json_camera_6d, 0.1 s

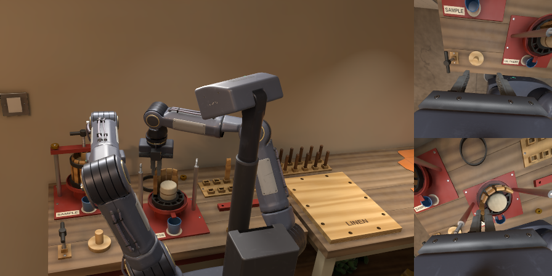R -174 113 1486, -8 83 56, 100 4 7, 7. L -307 156 1340, -7 89 46, 95 -8 29, 62. Base. Camera 988, 7 -88 -46
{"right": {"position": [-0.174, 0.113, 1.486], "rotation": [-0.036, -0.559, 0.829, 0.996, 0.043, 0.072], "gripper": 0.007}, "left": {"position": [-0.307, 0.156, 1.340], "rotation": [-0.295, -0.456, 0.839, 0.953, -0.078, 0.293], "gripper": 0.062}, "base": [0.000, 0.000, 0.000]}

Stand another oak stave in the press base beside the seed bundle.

{"right": {"position": [-0.174, 0.120, 1.491], "rotation": [-0.037, -0.559, 0.828, 0.996, 0.042, 0.074], "gripper": 0.000}, "left": {"position": [-0.307, 0.156, 1.339], "rotation": [-0.296, -0.456, 0.839, 0.953, -0.078, 0.293], "gripper": 0.062}, "base": [0.000, 0.000, 0.000]}
